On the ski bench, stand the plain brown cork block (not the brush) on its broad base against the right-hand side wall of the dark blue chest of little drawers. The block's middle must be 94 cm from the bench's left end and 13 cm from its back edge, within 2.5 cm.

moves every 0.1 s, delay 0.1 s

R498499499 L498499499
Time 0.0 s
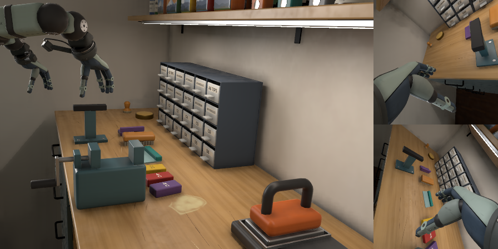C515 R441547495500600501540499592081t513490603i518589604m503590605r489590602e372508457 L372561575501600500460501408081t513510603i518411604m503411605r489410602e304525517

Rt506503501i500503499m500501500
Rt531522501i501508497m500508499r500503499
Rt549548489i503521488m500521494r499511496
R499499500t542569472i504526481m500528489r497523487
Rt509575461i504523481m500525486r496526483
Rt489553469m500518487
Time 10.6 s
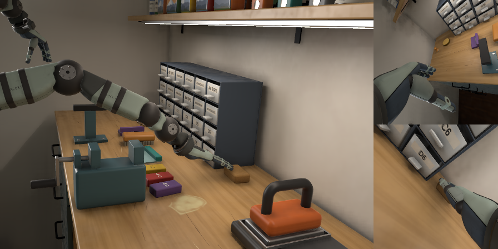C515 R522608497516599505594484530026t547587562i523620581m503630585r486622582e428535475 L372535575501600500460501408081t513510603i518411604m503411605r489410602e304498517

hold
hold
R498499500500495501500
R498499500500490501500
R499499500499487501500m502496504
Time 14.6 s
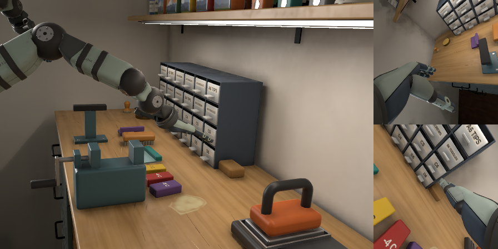C515 R506587491511599508583486554024t547587562i523620581m504627588r486622582e419513471 L372535575500600500460501408081t513510603i518411604m503411605r489410602e304498517

done
